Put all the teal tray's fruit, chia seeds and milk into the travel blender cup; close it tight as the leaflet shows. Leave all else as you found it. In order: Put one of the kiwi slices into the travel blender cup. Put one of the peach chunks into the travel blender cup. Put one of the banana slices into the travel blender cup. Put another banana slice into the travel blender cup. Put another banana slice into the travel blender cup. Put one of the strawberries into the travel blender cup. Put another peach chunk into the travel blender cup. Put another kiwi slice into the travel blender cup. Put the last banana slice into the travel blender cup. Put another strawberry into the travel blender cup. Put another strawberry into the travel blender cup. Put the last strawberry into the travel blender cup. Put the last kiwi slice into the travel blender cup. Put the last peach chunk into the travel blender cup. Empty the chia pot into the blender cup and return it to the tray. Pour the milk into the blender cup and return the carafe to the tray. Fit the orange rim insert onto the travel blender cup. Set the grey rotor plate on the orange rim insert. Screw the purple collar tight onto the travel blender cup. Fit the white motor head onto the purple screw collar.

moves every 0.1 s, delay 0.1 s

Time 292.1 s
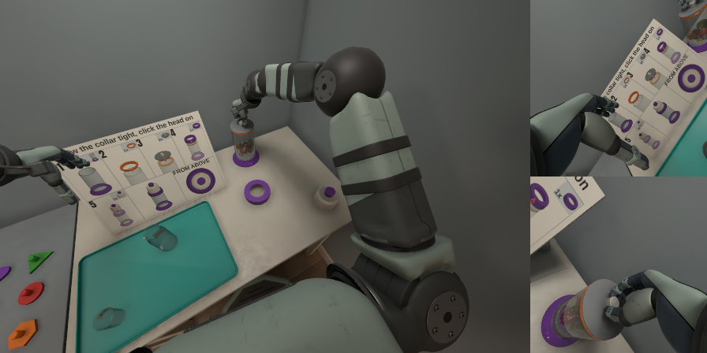C554 R478606388499600499439500579012t513526604i520550605m506551605r492536547e530533311 L399579301500600500535500406081t513510603i518411604m503411605r489410602e390530215 E480554

hold
hold
Rt501515495m499492497
R502500499t500507498i499497499m500496499
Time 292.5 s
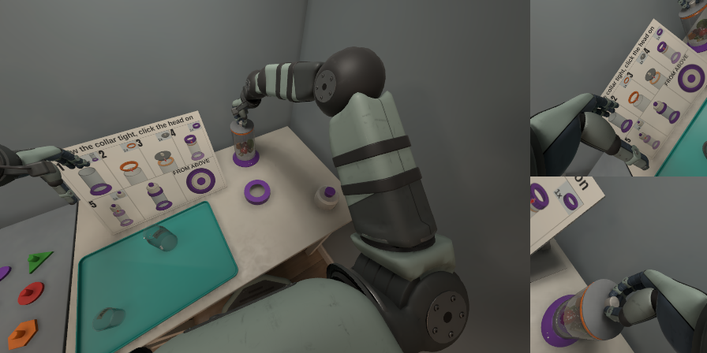C554 R478606388499600499439500579012t513526604i520550605m506551605r492536547e530533311 L399579301500600500535500406081t513510603i518411604m503411605r489410602e390530215 E480554

Rt500499500i500501500m501500500
Rm500501500
R501500499i500501500m500501500
Rt500499500i500501500m500501500
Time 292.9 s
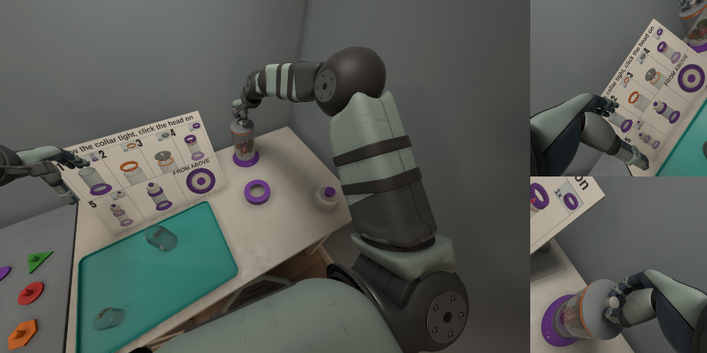C554 R479606388499600499439500579016t513524605i520552605m506552605r492536547e530533311 L399579301500600500535500406081t513510603i518411604m503411605r489410602e390530215 E480554

Rt500498500i500502500m500502500
Rt500494500i500506500m500507500r500499501
Ri500507500m500507500r500499504
Rt500497500r500498505
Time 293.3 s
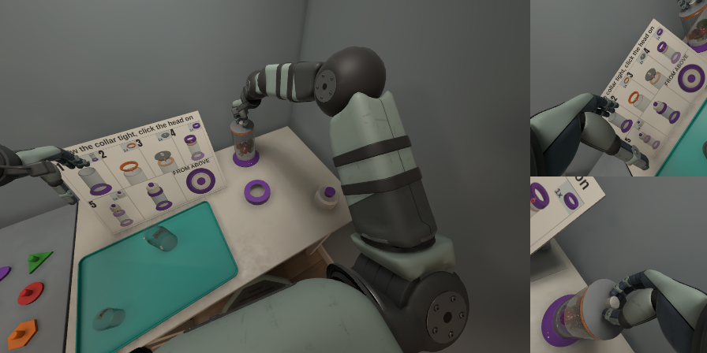C554 R478606388499600499439500579023t513521605i520555605m506556605r492536547e530533311 L399579301500600500535500406081t513510603i518411604m503411605r489410602e390530215 E480554

Rt500499500r500498506
Rr500499504
Rr500500503
R501495499t500497500i500504500m500503500r500500502
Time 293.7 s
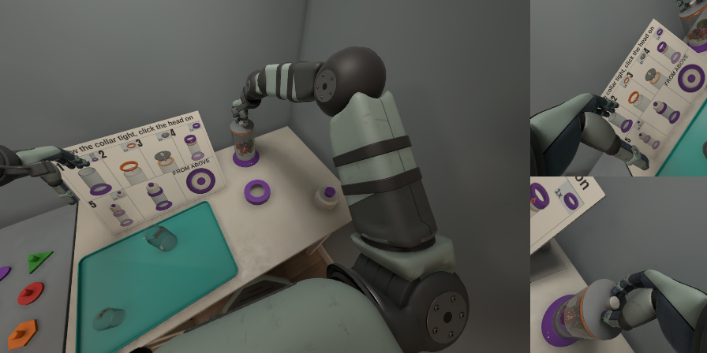C554 R478606388499600499439500579029t512519605i520560605m506560605r492534554e530533311 L399579301500600500535500406081t513510603i518411604m503411605r489410602e390530215 E480554

R501489499t500499500i500501500m499500500
R501483499t500497500i500504500m500503500
R502480498t500499500i500500501m500501500
R503476495500498500500t500496500i500504500m500504500 L507501503502499497500
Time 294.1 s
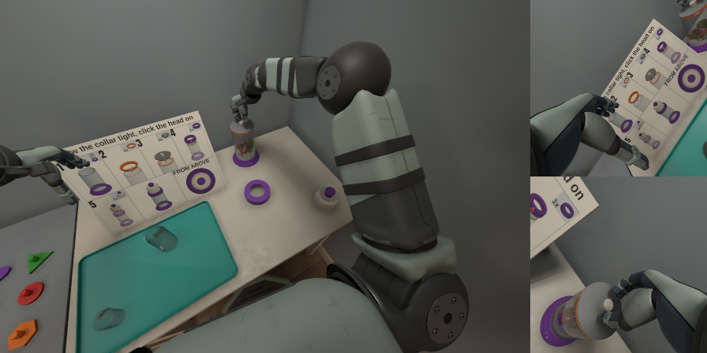C554 R478601388499600499439500579033t512517605i520562605m505562605r492534555e531531310 L399579301500600500535500406081t513510603i518411604m503411605r489410602e390530214 E480554

R505474489500494500500t500493500i500506500m500506500 L516503510505497492500
R510480476500492500500t500490500i500509500m500509500 L524506516508495487500
R516489461500492500500t500489500i500511500m500511500 L530510521510494483500
R518499453501492500500t500488500i500511500m500512500 L533512523511493481500
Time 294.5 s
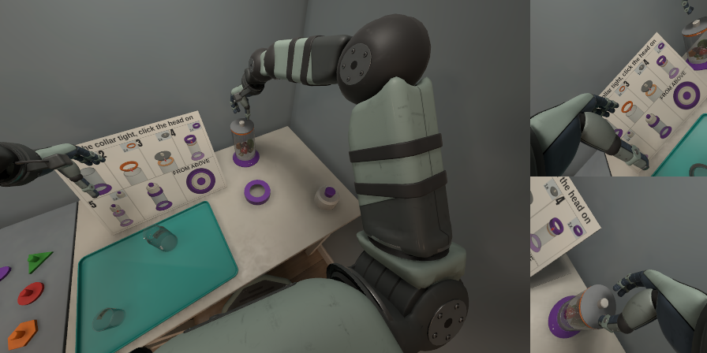C554 R481592380499600499432500574048t512509605i520570606m505569605r492534555e535524305 L407582307514599510540503409081t513510603i518411604m503411605r489410602e389531216 E480554

R517507452500491500500t500488500i500512500m500512500 L534514523512493480500
R516517455500491500500t500488500i500511500m500511500 L533517523512493480500
R514527459500491500500 L533519523512493480500
R511534464499491499500 L533520523511493480500
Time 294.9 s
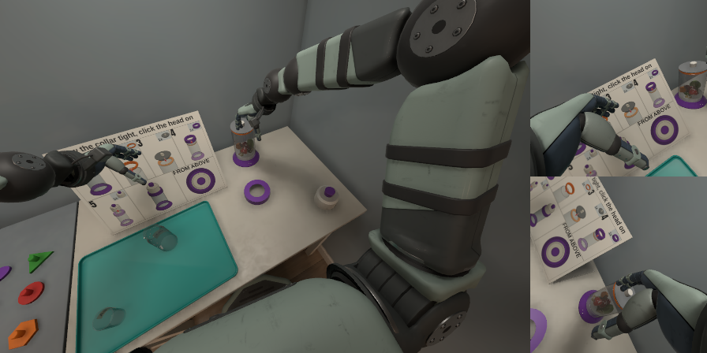C554 R488597360499600500423499564077t512494605i520585606m505584606r492534555e544514296 L422588319540587529551505414081t513510603i518411604m503411605r489410602e386537222 E480554

R508539467499491499500 L533522523511492480500
R507541471500492500500 L532523523512493481500
R506544473500493500500 L532524522512493481500
R504544477500494500500 L526521517510494484500e499527530
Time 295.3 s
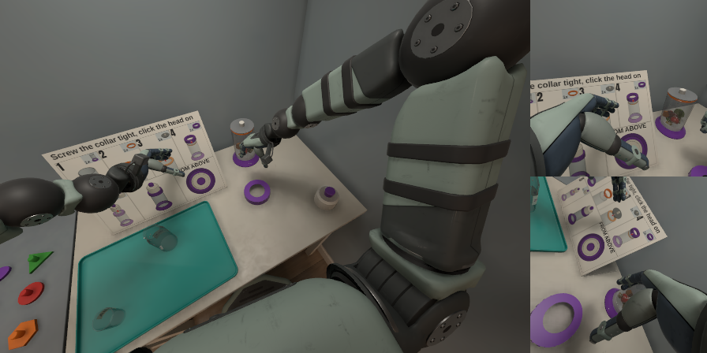C554 R491615346500600500415500553081t512492604i520586605m505586606r492534555e546515297 L437598331559565548562503421081t513510603i518411604m503411605r489410602e384543234 E480554

R503545479500494500500 L519516513507496488500e500525524
R502539482500495500500 L511508507504497493500
R502530487500496500500
R501517491 L502499498501500500500
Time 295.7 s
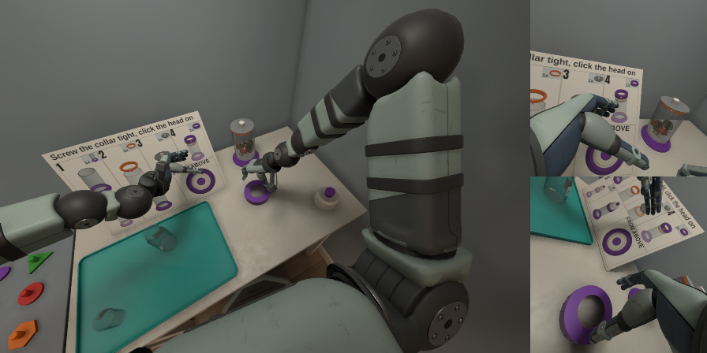C554 R492633338500600500411500546081t512492604i520586605m505586606r492534555e543523306 L445604336565551557567500425081t513510603i518411604m503411605r489410602e384552244 E480554

R501506496
L500500499
hold
hold
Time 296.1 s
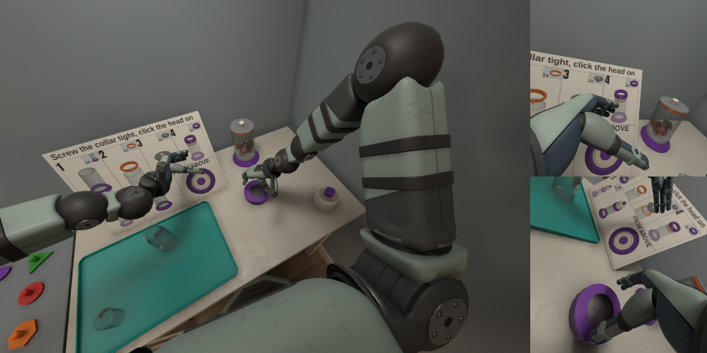C554 R492637336500600500411500545081t512492604i520586605m505586606r492534555e542526309 L445604336565550557566500425081t513510603i518411604m503411605r489410602e384553244 E480554

hold
hold
R500499500
hold
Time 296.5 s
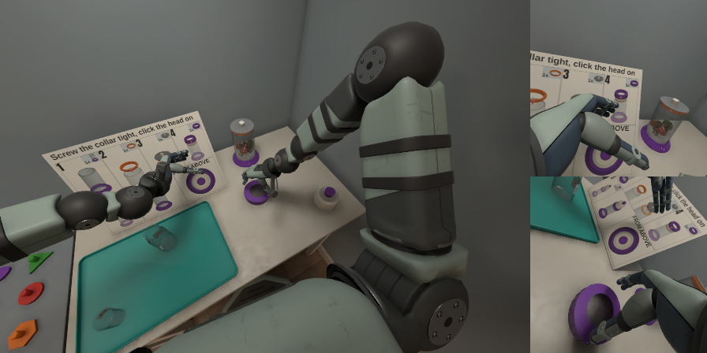C554 R492637337500600500411500545081t512492604i520586605m505586606r492534555e542526309 L444604336565550557566500425081t513510603i518411604m503411605r489410602e384553244 E480554

hold
hold
hold
hold
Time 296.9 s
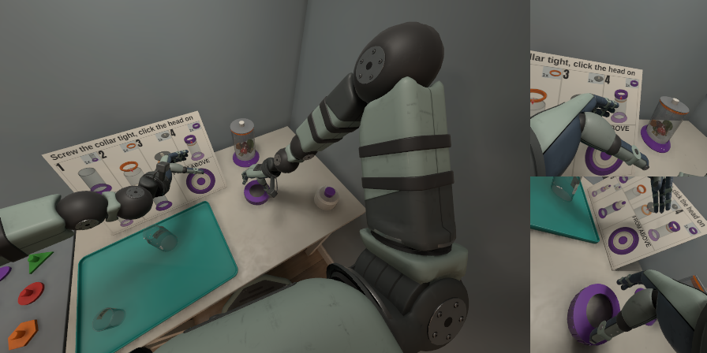C554 R492636337500600500411500545081t512492604i520586605m505586606r492534555e542526309 L444604336565550557566500425081t513510603i518411604m503411605r489410602e384553244 E480554

hold
Ri500501500
Rt501496499i499506498m500503499r500500502
Rt501488494i499514492m499511495r499503518
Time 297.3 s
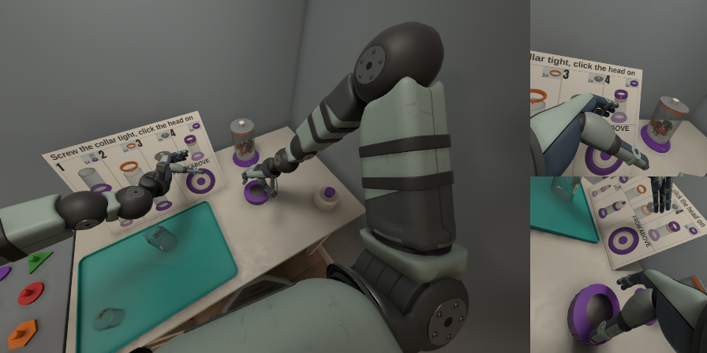C554 R492636337500600500411500545081t512492604i520586605m505586606r492534555e542526309 L444604336565550557566500425081t513510603i518411604m503411605r489410602e384553244 E480554

Rt500481489i498518489m498517491r498529539
Rt500481486i498519486m498518489r497561536
Rt499487490m499516490r499574515
Rt499493494m499510493r500554495
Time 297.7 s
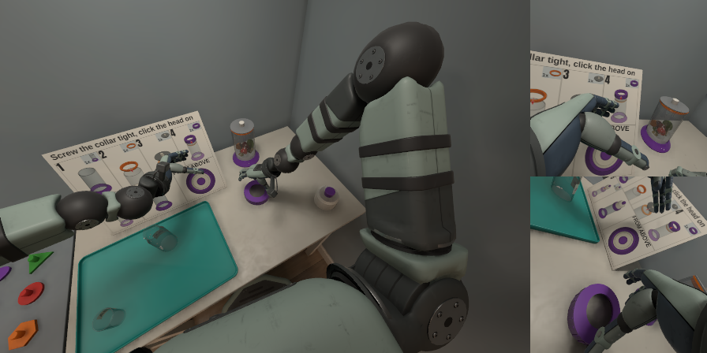C554 R492636337500600500411500545081t513473593i518606593m504603596r489571598e542526309 L444604336565550557566500425081t513510603i518411604m503411605r489410602e384553244 E480554

Rt500497497m500505496
Rr500508495
hold
hold
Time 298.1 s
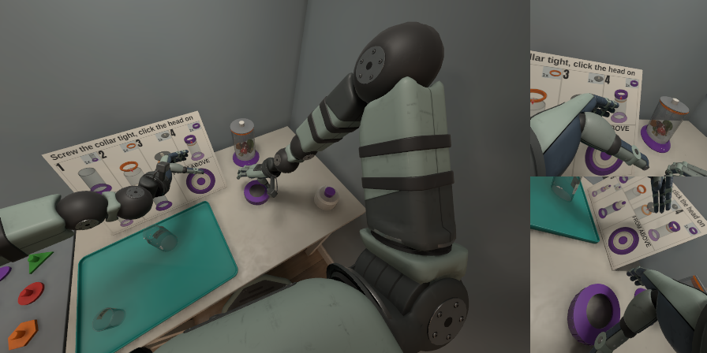C554 R492636337500600500411500545081t513469589i518610590m503611591r490610588e542526309 L444604336565550557566500425081t513510603i518411604m503411605r489410602e384553244 E480554

hold
Lt500502499i500497498m500499499
Lt500509496i500490495m500493497r500497498
Lt500515492i500484491m500487493r500490494
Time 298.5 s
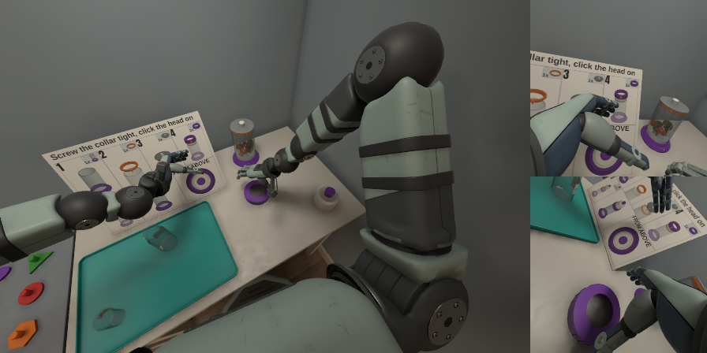C554 R492636337500600500411500545081t513469589i518610590m504611591r489611588e542526309 L444604336565550557566500425081t513511603i518410604m503410605r489410602e384553244 E480554

Lt499518488i500485490m500486491r500486491
Lt498513489i500487489m500486489r500485490
Lt500507493m500490492
Lt501503496r500492494
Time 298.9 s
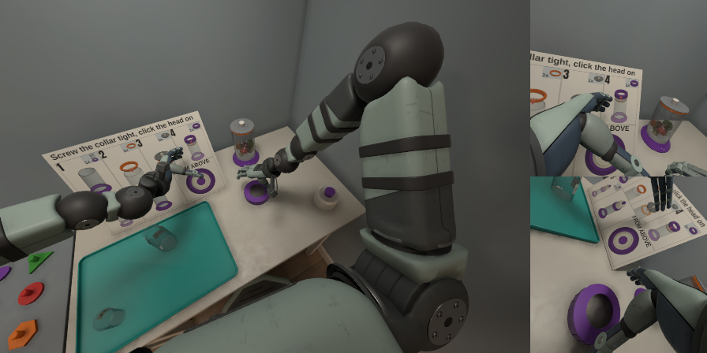C554 R492636337500600500411500545081t513469589i518610590m504611591r489611588e542526309 L444604336565550557566500425081t512529591i518393592m503394594r489395593e384553244 E480554

Lm500497498
Lm500499499
hold
hold
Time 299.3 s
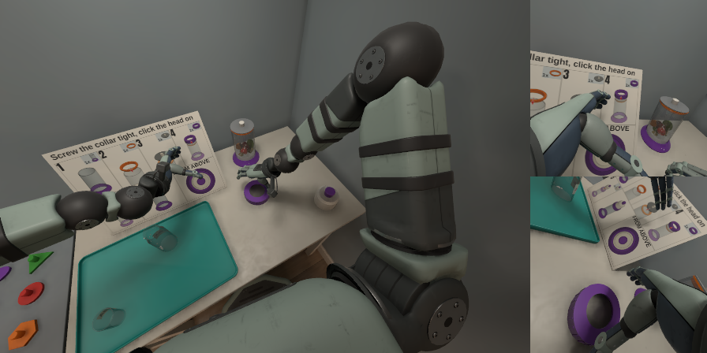C554 R492636337500600500411500545081t513469589i518610590m504611591r489611588e542526309 L444604336565550557566500425081t513531589i518390589m503390591r489389588e384553244 E480554

hold
hold
hold
hold
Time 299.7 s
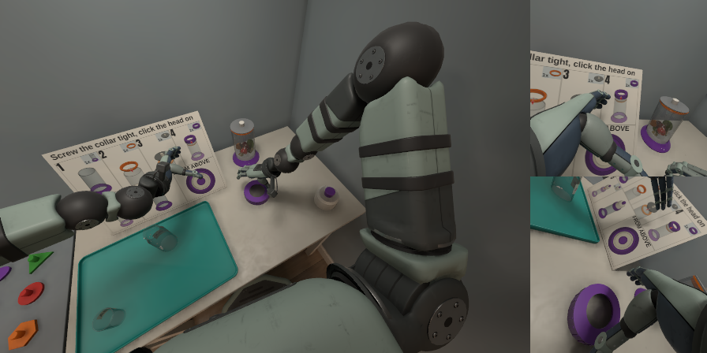C554 R492636337500600500411500545081t513469589i518610590m504611591r489611588e542526309 L444604336565550557566500425081t513531589i518390589m503390591r489389588e384553244 E480554

hold
hold
hold
hold
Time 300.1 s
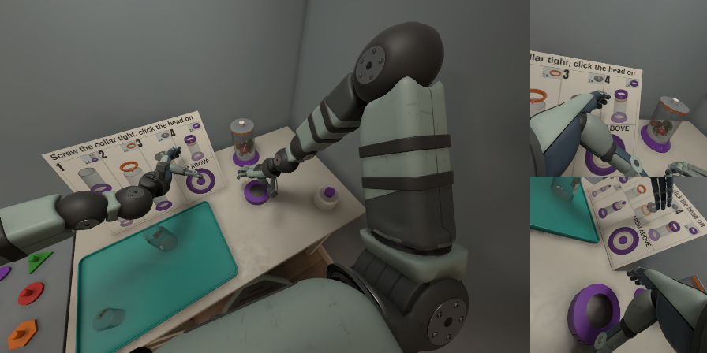C554 R492636337500600500411500545081t513469589i518610590m504611591r489611588e542526309 L444604336565550557566500425081t513531589i518390589m503390591r489389588e384553244 E480554

hold
hold
hold
hold
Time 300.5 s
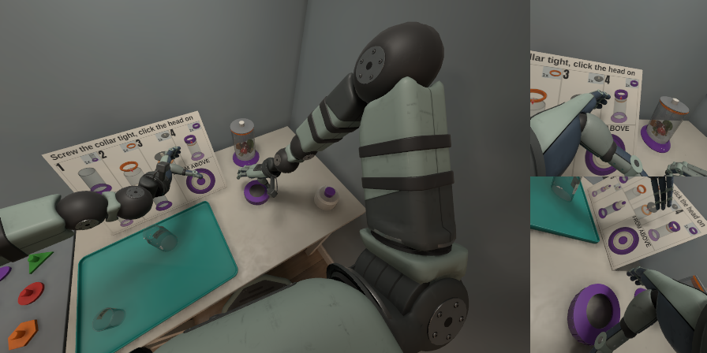C554 R492636337500600500411500545081t513469589i518610590m504611591r489611588e542526309 L444604336565550557566500425081t513531589i518390589m503390591r489389588e384553244 E480554

hold
hold
hold
hold
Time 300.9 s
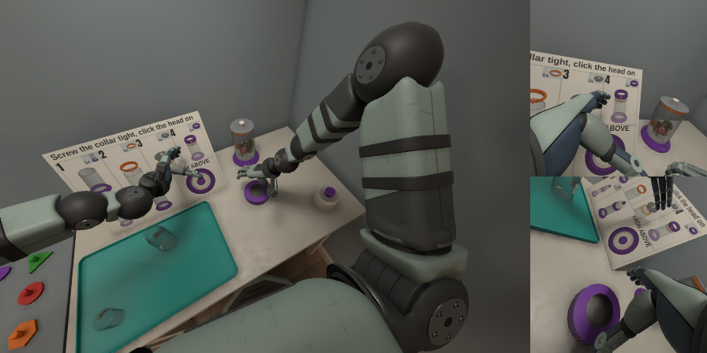C554 R492636337500600500411500545081t513469589i518610590m504611591r489611588e542526309 L444604336565550557566500425081t513531589i518390589m503390591r489389588e384553244 E480554

hold
hold
hold
hold
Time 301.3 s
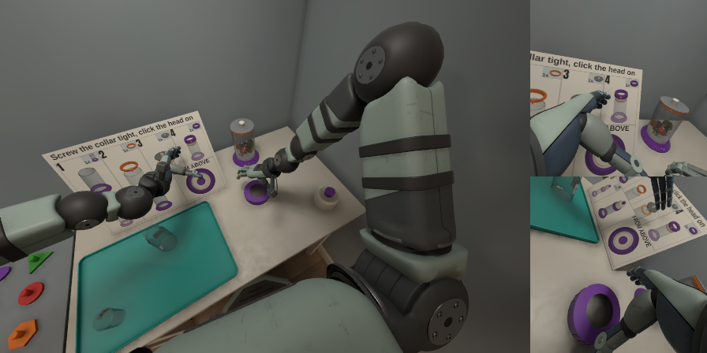C554 R492636337500600500411500545081t513469589i518610590m504611591r489611588e542526309 L444604336565550557566500425081t513531589i518390589m503390591r489389588e384553244 E480554

hold
hold
hold
hold
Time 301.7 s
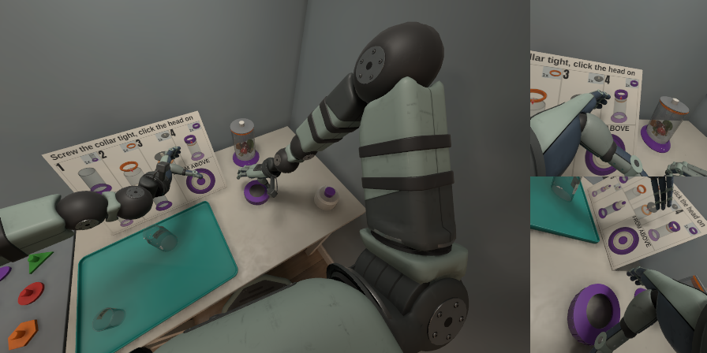C554 R492636337500600500411500545081t513469589i518610590m504611591r489611588e542526309 L444604336565550557566500425081t513531589i518390589m503390591r489389588e384553244 E480554

hold
hold
hold
hold
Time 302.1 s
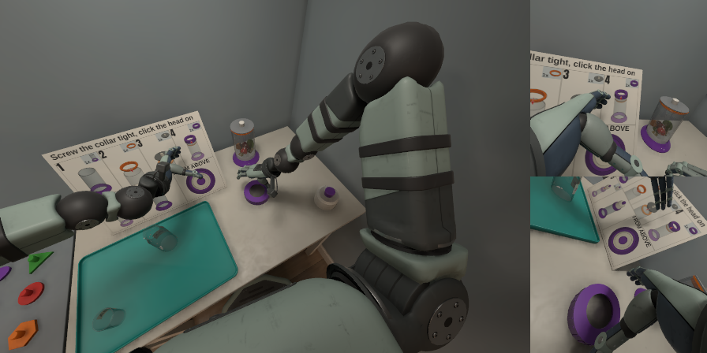C554 R492636337500600500411500545081t513469589i518610590m504611591r489611588e542526309 L444604336565550557566500425081t513531589i518390589m503390591r489389588e384553244 E480554

hold
hold
hold
hold
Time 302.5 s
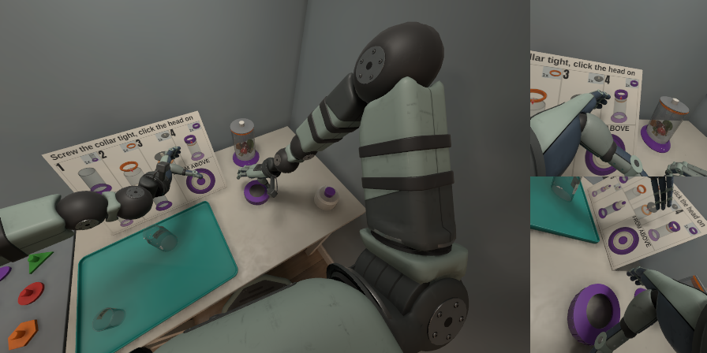C554 R492636337500600500411500545081t513469589i518610590m504611591r489611588e542526309 L444604336565550557566500425081t513531589i518390589m503390591r489389588e384553244 E480554

hold
hold
hold
hold
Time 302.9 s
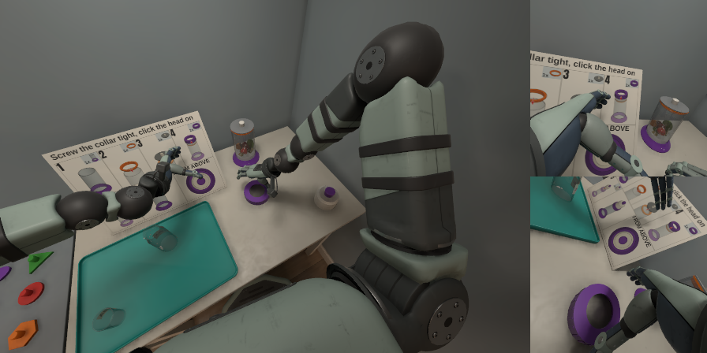C554 R492636337500600500411500545081t513469589i518610590m504611591r489611588e542526309 L444604336565550557566500425081t513531589i518390589m503390591r489389588e384553244 E480554

hold
hold
hold
hold
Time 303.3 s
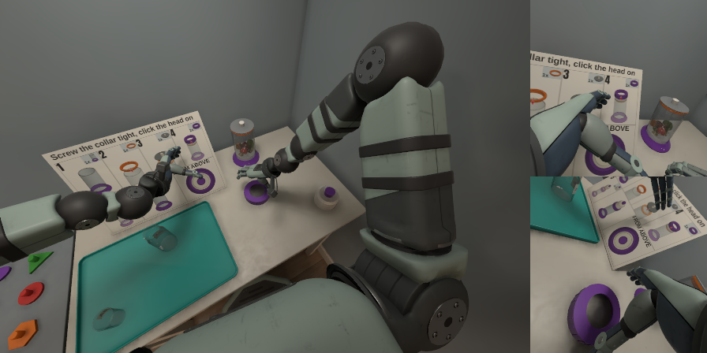C554 R492636337500600500411500545081t513469589i518610590m504611591r489611588e542526309 L444604336565550557566500425081t513531589i518390589m503390591r489389588e384553244 E480554

hold
hold
hold
hold
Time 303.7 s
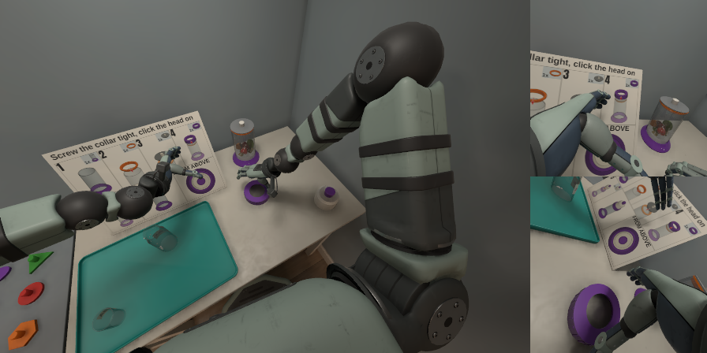C554 R492636337500600500411500545081t513469589i518610590m504611591r489611588e542526309 L444604336565550557566500425081t513531589i518390589m503390591r489389588e384553244 E480554

hold
hold
R501513500t500502502i500497502m500497502r500497502
R501527500t500504504i500495504m500495504r500495504
